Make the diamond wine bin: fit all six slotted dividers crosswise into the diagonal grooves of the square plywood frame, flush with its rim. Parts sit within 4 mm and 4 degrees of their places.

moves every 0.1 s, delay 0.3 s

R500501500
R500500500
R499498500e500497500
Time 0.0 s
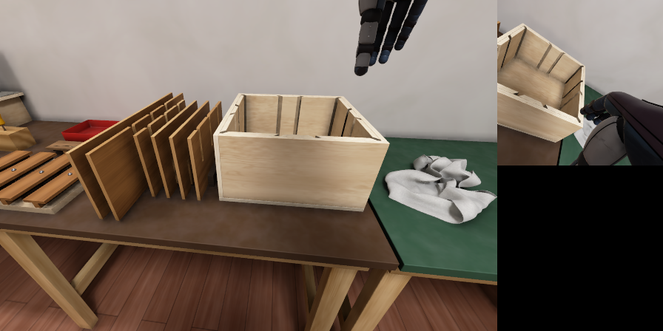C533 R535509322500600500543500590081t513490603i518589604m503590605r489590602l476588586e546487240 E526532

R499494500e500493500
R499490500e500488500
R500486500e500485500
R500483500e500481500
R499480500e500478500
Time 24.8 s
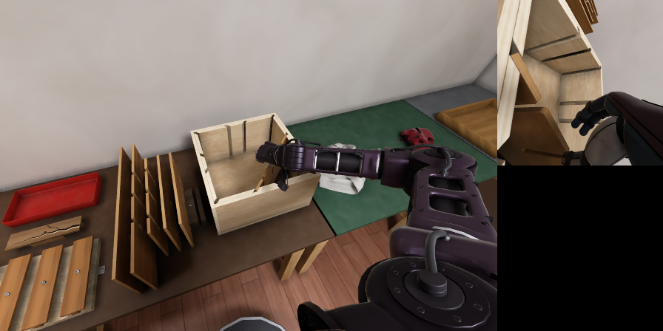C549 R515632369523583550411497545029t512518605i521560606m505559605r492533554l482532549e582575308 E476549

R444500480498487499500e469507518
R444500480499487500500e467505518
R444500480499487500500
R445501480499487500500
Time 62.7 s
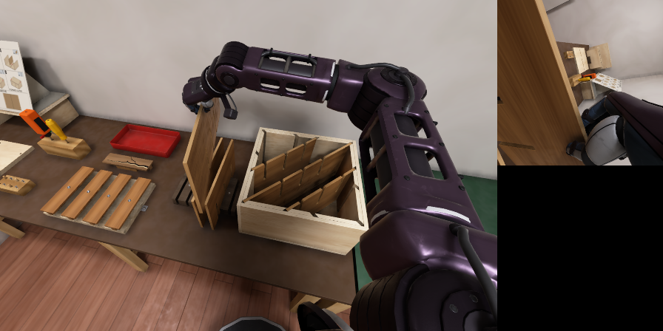C549 R471584370497585553400497499003t512529604i520544606m505545605r492534551l483532546e554549325 E476549

R562503496500487500500
R562502497500487500500
R562502497500487500500
R561502497500488500500
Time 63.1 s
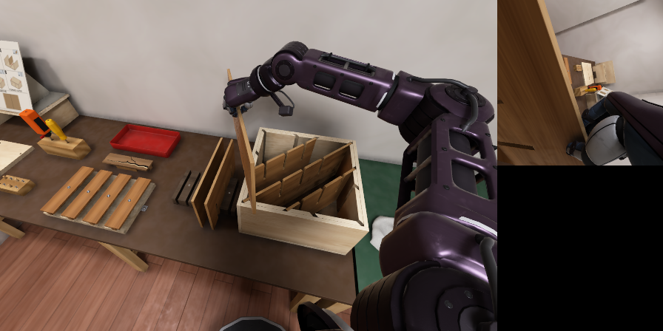C549 R495584369489585551402498483003t512529604i520544606m505545605r492534551l483532546e574552317 E476549

R561503496500488499500
R560502497500488499500
R554502497500489500500
R547502498500490500500
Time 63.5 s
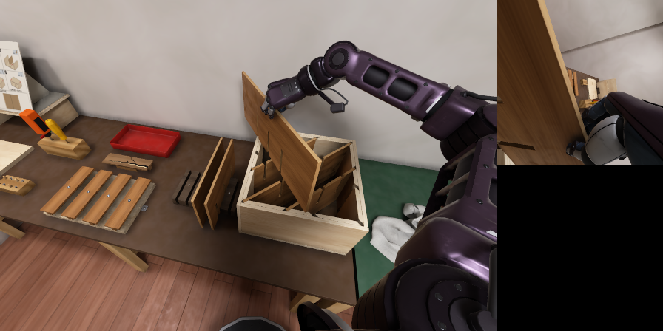C549 R518585368480585549406497466003t512529604i520544606m505545605r492534551l483532546e588554307 E476549

R535502498500493499500
R525502498500495499500
R514501499
R505500499500499500500
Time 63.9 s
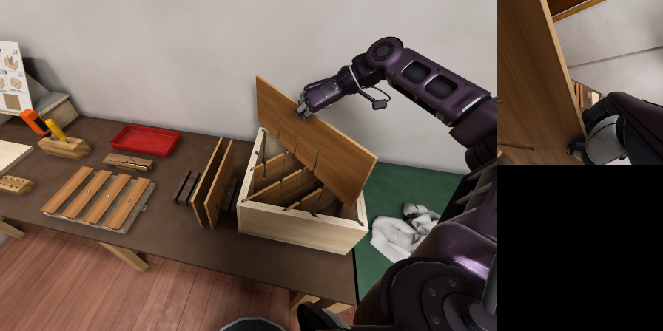C549 R538585367473585545412497453003t512529604i520544606m505545605r492534551l483532546e594554301 E476549

hold
R499500499
hold
R499504500499500501500
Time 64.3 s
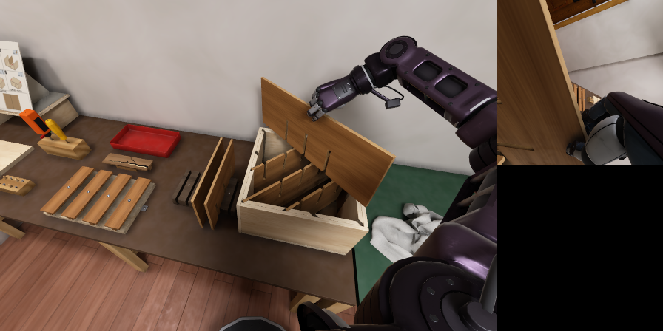C549 R543586367472585544414498450003t512529604i520544606m505545605r492534551l483532546e595554300 E476549

R498511500498499503500
R498516500498498504500
R499515499500499503500
R501514496502500503500
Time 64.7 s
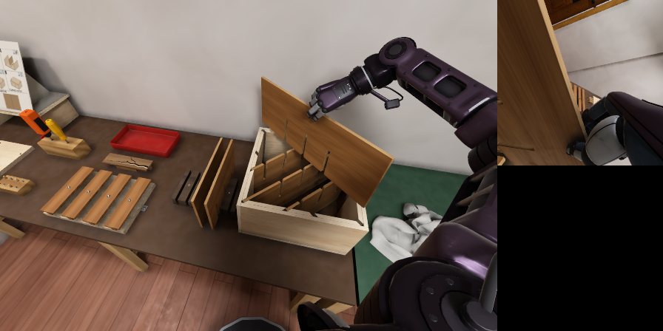C549 R543587368471585543414496450003t512529604i520544606m505545605r492534551l483532546e595555300 E476549

R503514493504500503500
R504516491505500503500
R504516491505500503500
R505515490505500503500
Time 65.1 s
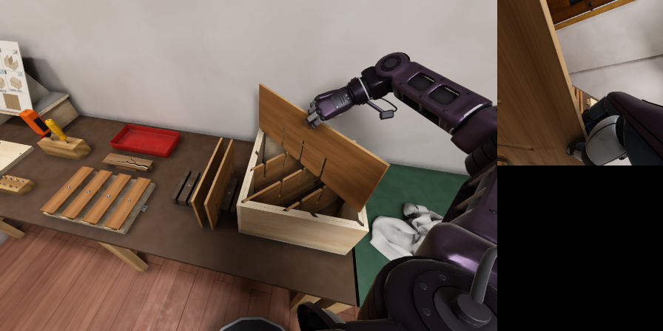C549 R543593367466584543415492449003t512529604i520544606m505545605r492534551l483532546e595556300 E476549

R506511487
R508506485502500501500
R509503484
R507502488
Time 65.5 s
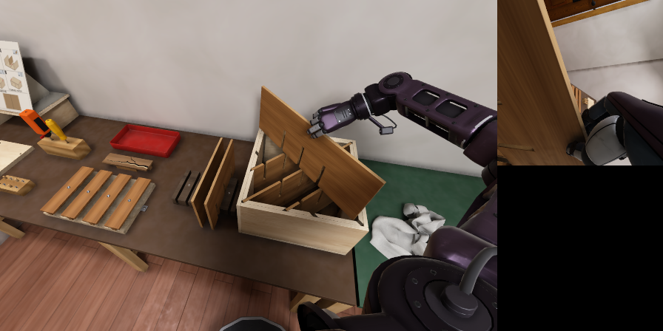C549 R545599364463579548415492448003t512529604i520544606m505545605r492534551l483532546e598557295 E476549

R502502494
R498503500499500499500
R497503503498500499500
R497502502
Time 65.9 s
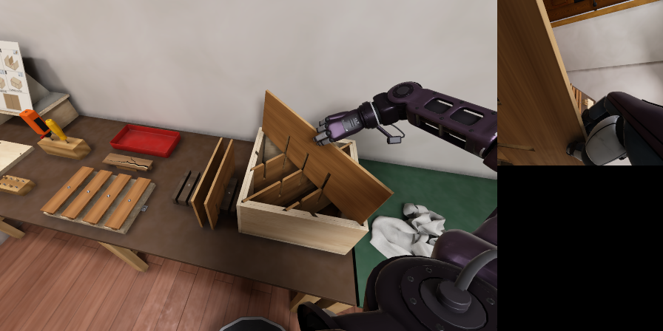C549 R549600359463579549415492448003t512529604i520544606m505545605r492534551l483532546e602555290 E476549

hold
hold
hold
hold
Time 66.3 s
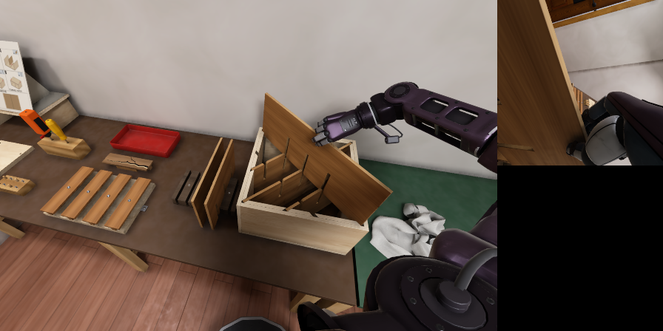C549 R548602360463580547415492448003t512529604i520544606m505545605r492534551l483532546e601556291 E476549

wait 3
R498504499500500499500
R498513500499500499500
R498523500
R499531500499500499500
R499535500
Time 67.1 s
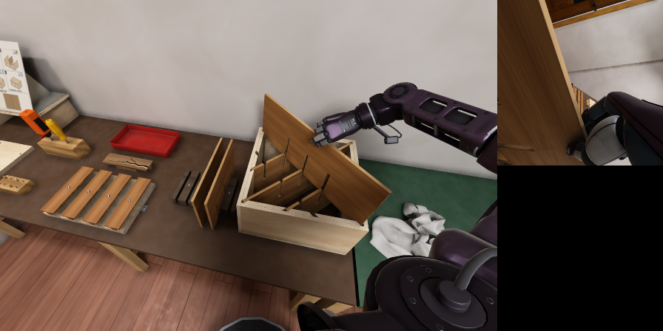C549 R548603360464580547415492448003t512529604i520544606m505545605r492534551l483532546e601556292 E476549

R499537499
R499536499
R500536499
R500535499
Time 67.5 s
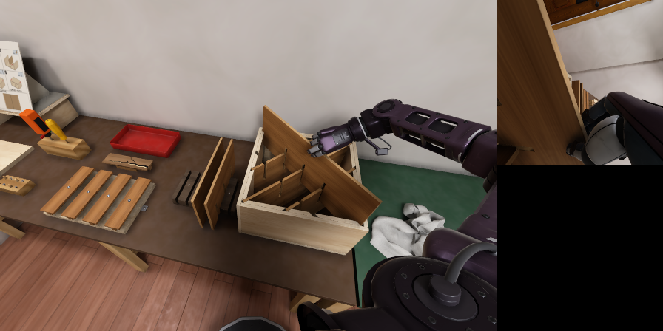C549 R548615360465581546415492448003t512529604i520544606m505545605r492534551l483532546e599559294 E476549

R500536499500500500500
R499534499
R499530499
R499524499
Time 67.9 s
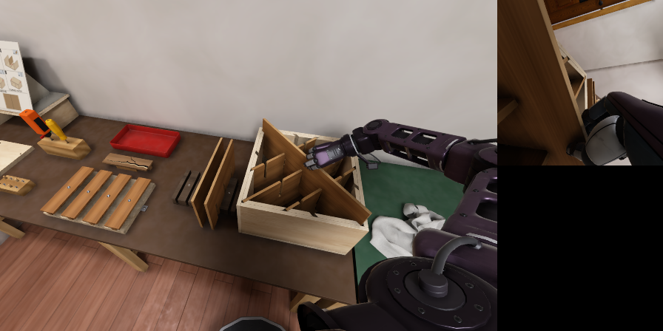C549 R548627360464581546415492448003t512529604i520544606m505545605r492534551l483532546e596564297 E476549

R500518498
R500511498
hold
hold
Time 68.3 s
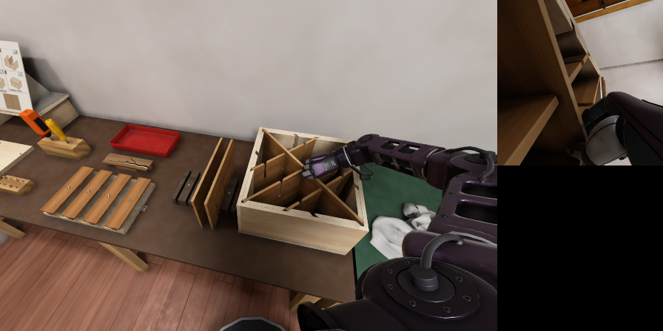C549 R548641360464581546415492448003t512529604i520544606m505545605r492534551l483532546e592570300 E476549

hold
R499502499
R499503499
R499504499
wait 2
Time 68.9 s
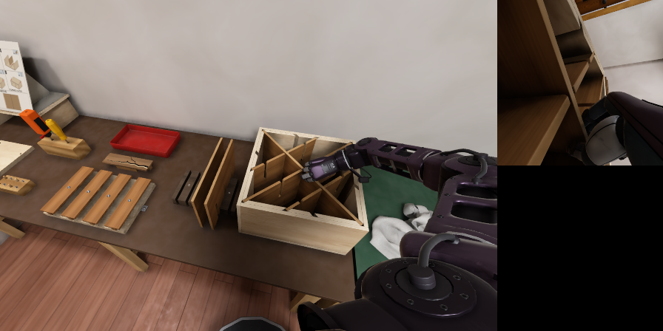C549 R548642360464581546415492448003t512529604i520544606m505545605r492534551l483532546e592572300 E476549

R499504500t505527487i496486493m499487492l500499500
R499504500499499499500t501510497i499495498m500495498l500499500
R499503500498499499500t500499500i500501500m500501500l500501500e498505500
R499503500498500499500t500497500i501503500m501503500l500501500e499506499
R499503500498500499500t500495500i500505500m500505500
R499500500t501488500i501516500m500514500r500500502l500500501
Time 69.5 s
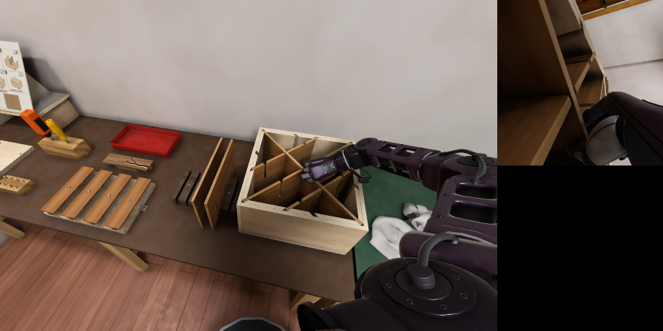C549 R548643361464581546415492448003t511529604i519544606m504545605r492534551l483532546e591572301 E476549

R500491498499500499500t502491500i500515499
R501481496t502496500i499510499m500508500r500499502l500500501
R502472495i499502500r500500502l500500501
R502468494l500500501
